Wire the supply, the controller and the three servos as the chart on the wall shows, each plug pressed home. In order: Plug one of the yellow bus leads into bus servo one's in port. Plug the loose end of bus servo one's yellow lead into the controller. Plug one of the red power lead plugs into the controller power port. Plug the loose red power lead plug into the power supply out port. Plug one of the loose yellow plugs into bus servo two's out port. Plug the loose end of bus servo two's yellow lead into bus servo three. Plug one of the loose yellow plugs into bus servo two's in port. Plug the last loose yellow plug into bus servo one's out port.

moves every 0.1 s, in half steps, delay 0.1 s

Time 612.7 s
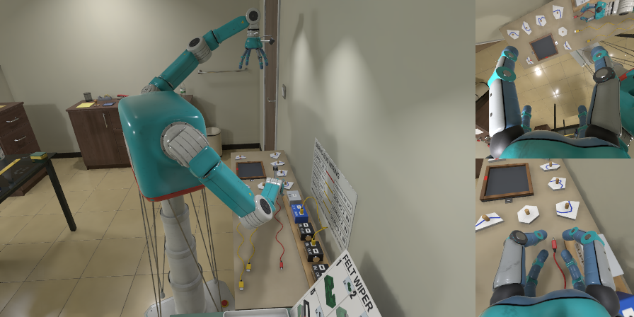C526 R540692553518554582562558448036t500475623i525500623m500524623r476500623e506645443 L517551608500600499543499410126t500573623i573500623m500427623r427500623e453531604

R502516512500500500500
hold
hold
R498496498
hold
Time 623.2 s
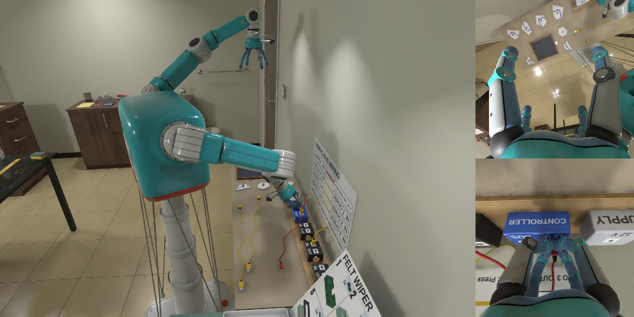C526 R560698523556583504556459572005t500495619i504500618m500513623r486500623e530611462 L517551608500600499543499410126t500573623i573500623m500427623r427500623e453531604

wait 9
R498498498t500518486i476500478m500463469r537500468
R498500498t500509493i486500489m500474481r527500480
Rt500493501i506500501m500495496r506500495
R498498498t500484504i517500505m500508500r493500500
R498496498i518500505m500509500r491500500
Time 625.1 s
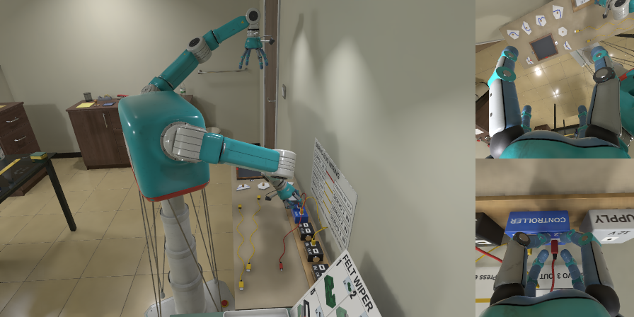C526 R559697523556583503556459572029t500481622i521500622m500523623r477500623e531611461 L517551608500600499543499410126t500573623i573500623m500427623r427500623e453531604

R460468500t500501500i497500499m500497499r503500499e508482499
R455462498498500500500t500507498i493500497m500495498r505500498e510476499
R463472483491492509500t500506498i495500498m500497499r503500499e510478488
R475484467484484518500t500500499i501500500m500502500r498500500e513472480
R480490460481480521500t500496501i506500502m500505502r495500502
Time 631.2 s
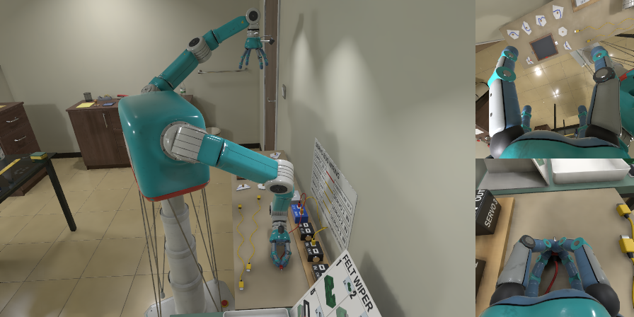C526 R532709445495553415432560541007t500493618i501500615m500514622r486500622e529618454 L517551608500600499543499410126t500573623i573500623m500427623r427500623e453531604

Ri482500484r534500470
R498494498t500514490i484500487m500469474r532500474
R498474500502500498500t500513491i485500487m500469475r531500475
R499452506503502495500t500515489i483500485m500467472r533500472
R501440522510510488500t500516488i482500484m500466471r534500471
R503438536518518481500e528436484
R505452552521522479500e522444495
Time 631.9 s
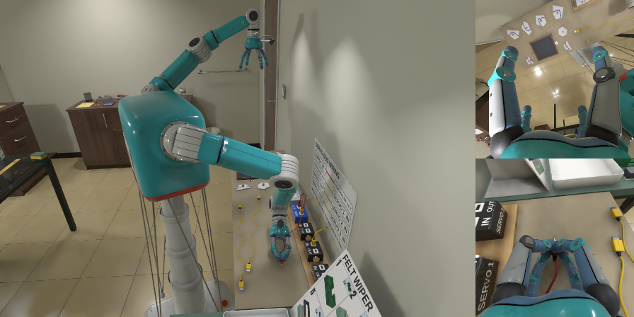C526 R532701448495557418436561546008t500493618i501500615m500514622r486500622e533611451 L517551608500600499543499410126t500573623i573500623m500427623r427500623e453531604

R507468564521522477500i482500484e511466505
R508480570519522477500
R508488572521522477500
R506492572521522479500
R506490572521520479500
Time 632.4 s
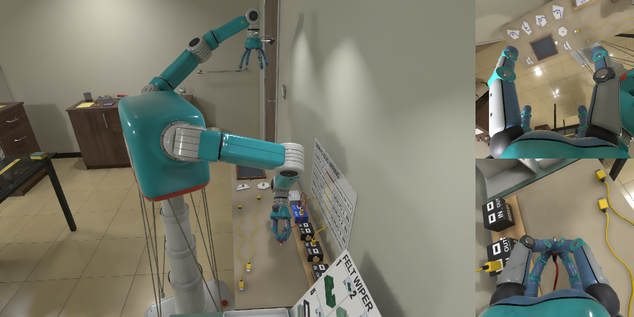C526 R534694467493575434463560571008t500493618i501500615m500514622r486500622e536601453 L517551608500600499543499410126t500573623i573500623m500427623r427500623e453531604

R506490574523520477500
R506490572523522477500
R506490572521522477500e499490522
R508490572521520477500e499488524
R508490572521520477500
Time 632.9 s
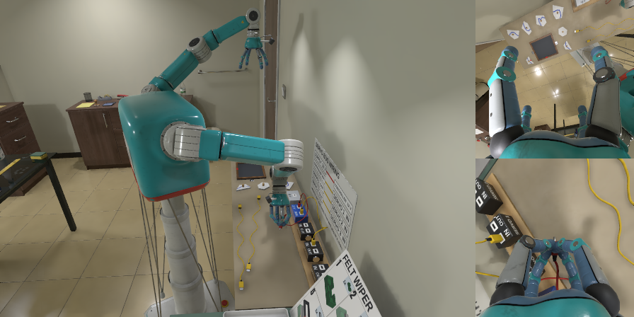C526 R535693485498586450488550586008t500493618i501500615m500514622r486500622e536599457 L517551608500600499543499410126t500573623i573500623m500427623r427500623e453531604

R506490572521520477500
R506492570523522477500
R504492570523522477500
R506492572521520477500
R506492574521520477500
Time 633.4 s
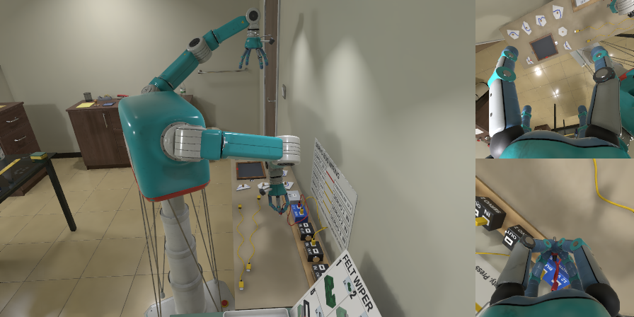C526 R537691508511595470517528594008t500493618i501500615m500514622r486500622e534599465 L517551608500600499543499410126t500573623i573500623m500427623r427500623e453531604

R506492572521520477500
R504492570521520477500e487498536
R504492572523522477500
R506492572523522477500
R508492572521520477500
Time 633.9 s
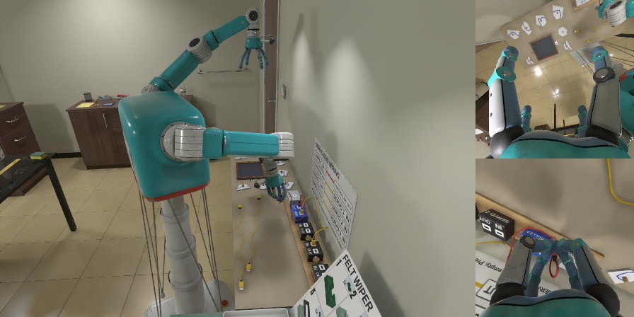C526 R539690528527595486539503592008t500493618i501500615m500514622r486500622e529600476 L517551608500600499543499410126t500573623i573500623m500427623r427500623e453531604

R514494569521520477500
R529496561523520477500
R543500548523520477500
R553504531521520479500
R557508516517518479500e484516514
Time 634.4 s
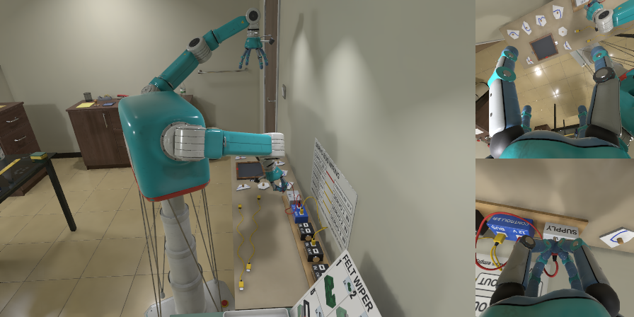C526 R548689545545589498554475580008t500493618i501500615m500514622r486500622e523605484 L517551608500600499543499410126t500573623i573500623m500427623r427500623e453531604

R553508507514512484500e489512510
R540504500509508491500
R522500497
R506498499
hold
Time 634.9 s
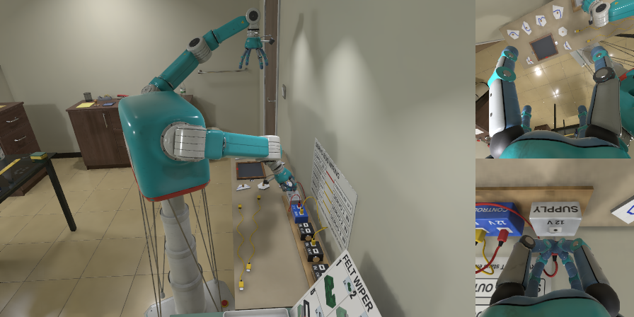C526 R559691547553585501558463572008t500493618i501500615m500514622r486500622e522607485 L517551608500600499543499410126t500573623i573500623m500427623r427500623e453531604

hold
hold
hold
R498500498500500498500
R500508500501500492500
R500518502502498486500
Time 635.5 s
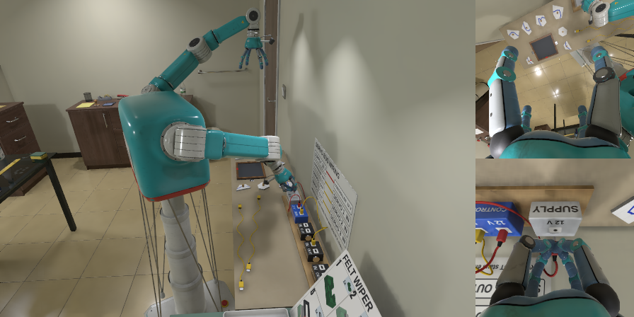C526 R559692547555584501557461573008t500493618i501500615m500514622r486500622e521608486 L517551608500600499543499410126t500573623i573500623m500427623r427500623e453531604

R500516502
R500508500
R498504498
R498504498
R500506498
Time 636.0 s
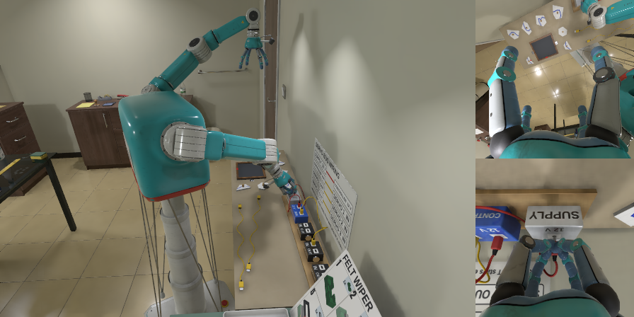C526 R559696547558581502555458573008t500493618i501500615m500514622r486500622e519611487 L517551608500600499543499410126t500573623i573500623m500427623r427500623e453531604

R498510498
R498514498
R498518498500500500500
R496520499
R498520498
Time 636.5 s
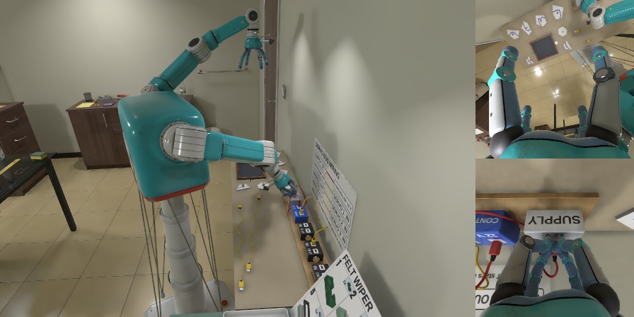C526 R559698547559580502554458572008t500493618i501500615m500514622r486500622e516613488 L517551608500600499543499410126t500573623i573500623m500427623r427500623e453531604

R498518498
hold
R498508498
R498502498
R498498498
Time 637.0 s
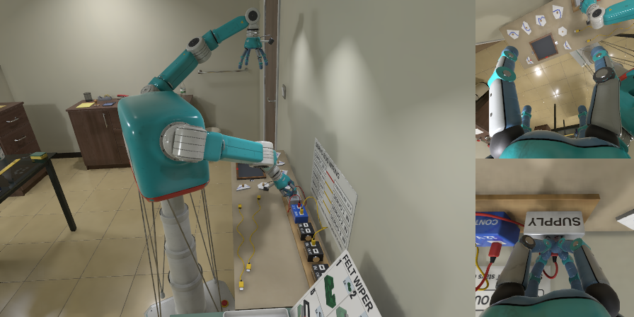C526 R559698547560580503554457573007t500493618i501500615m500513622r486500622e516614488 L517551608500600499543499410126t500573623i573500623m500427623r427500623e453531604

R498496498
hold
hold
hold
hold
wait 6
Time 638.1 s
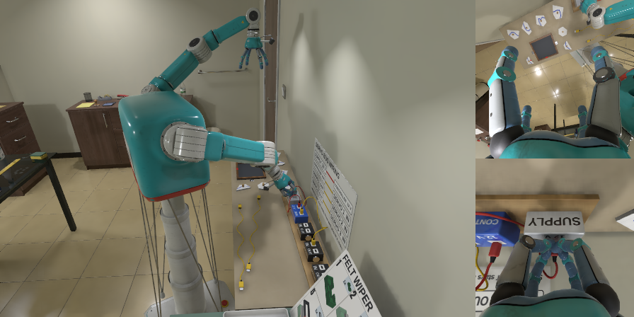C526 R559698547558581503555458573007t500493618i501500615m500513622r486500622e517613487 L517551608500600499543499410126t500573623i573500623m500427623r427500623e453531604

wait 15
R498498500t500515488i483500484m500467472
R498500500t500509494i490500492m500474482r526500481
Rt500496501i507500503m500492495r509500494
R498498498t500487505i519500508m500507501r494500501
R498496498t500486505i520500508m500509502r492500502
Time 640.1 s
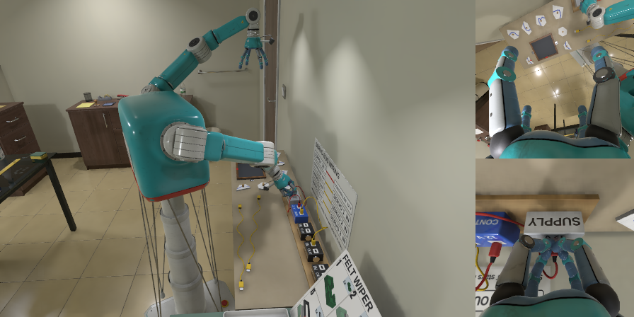C526 R559698547559581502555458573010t500490619i503500616m500514622r485500622e517614487 L517551608500600499543499410126t500573623i573500623m500427623r427500623e453531604

R498494500i516500506m500510502r491500502
R494494499t500488504i511500503
R488494498t500489504i509500502m500502500r498500500
R478488499t500489504i508500502m500499500r501500500
R465480499t500490504i507500502
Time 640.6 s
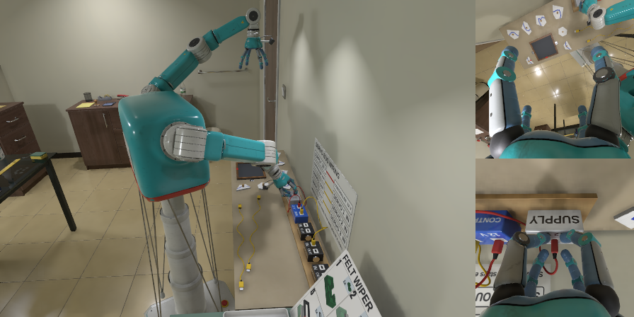C526 R557696547559581502555458573031t500479623i522500623m500523623r477500623e518612486 L517551608500600499543499410126t500573623i573500623m500427623r427500623e453531604

R458470500i502500501e516472498
R458462500502502500500t500496500i503500500m500504500r496500500
R464472501509510509500t500500498
R476486501518518516500t500502498i501500499
R482492503523522519500
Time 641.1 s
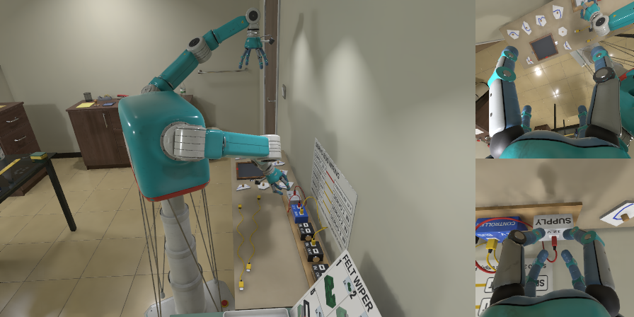C526 R547690547554584504562457566040t500472624i526500623m500526623r474500623e523606484 L517551608500600499543499410126t500573623i573500623m500427623r427500623e453531604

R482492503523522519500
R480492503523520519500
R480492505523520521500
R482492503523522521500
R482494503523522519500e511504474
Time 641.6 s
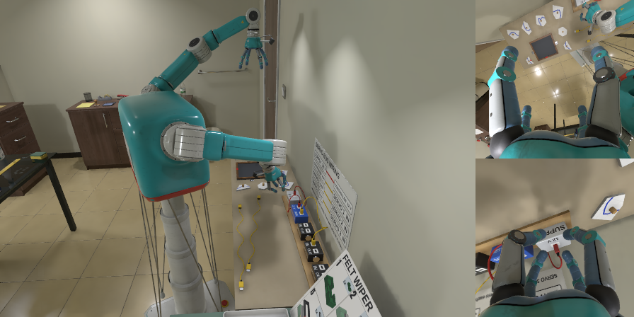C526 R543689548540591513580459544040t500473623i526500623m500526623r474500623e526607478 L517551608500600499543499410126t500573623i573500623m500427623r427500623e453531604

R482494503523522519500
R482494503523522519500
R482494503523522519500
R482494503523520519500
R480494501523520519500
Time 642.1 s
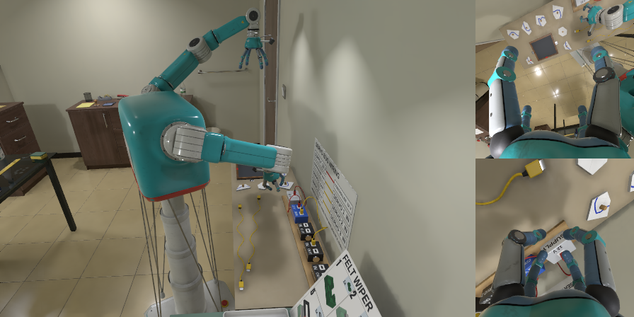C526 R537688550525593527594470516040t500473623i526500623m500526623r474500624e529611468 L517551608500600499543499410126t500573623i573500623m500427623r427500623e453531604

R480494501523522519500
R482496503523522519500
R482496503523520519500
R480496503525520519500e498520468
R480496501525522519500
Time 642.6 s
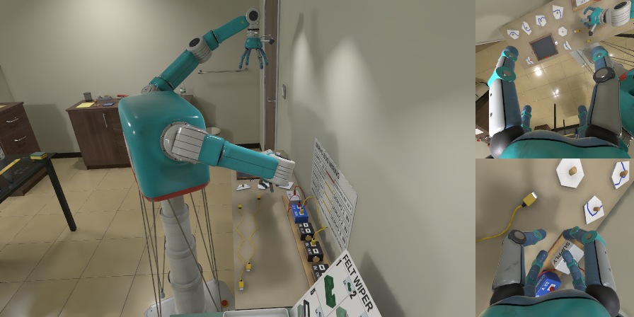C526 R532688551515589542599487492040t500473623i526500623m500526623r474500624e529616459 L517551608500600499543499410126t500573623i573500623m500427623r427500623e453531604

R480496501523522519500
R480498501523522519500
R480498503523520519500
R480498503523520519500
R480498501523522519500
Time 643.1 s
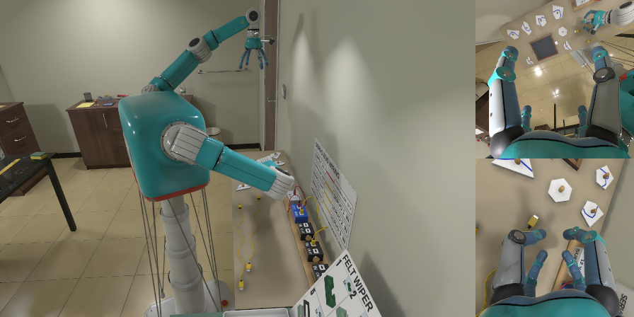C526 R527688552509581558595510471040t500473623i526500623m500526623r474500623e525625450 L517551608500600499543499410126t500573623i573500623m500427623r427500623e453531604

R480500501523522519500
R480500501523522519500
R480502501523520519500
R480504501523520519500
R480506503523522519500e458544478
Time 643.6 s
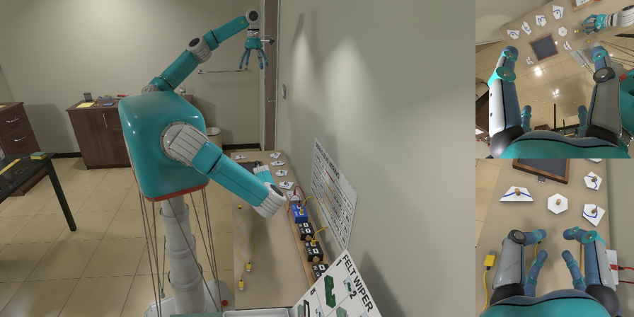C526 R523688552508570571585532459040t500473623i526500623m500526623r474500624e518634444 L517551608500600499543499410126t500573623i573500623m500427623r427500623e453531604

R482508503525522519500e453544480
R484508504525522519500e447544485
R486512504523522517500
R487518506520520515500
R489526508512512510500
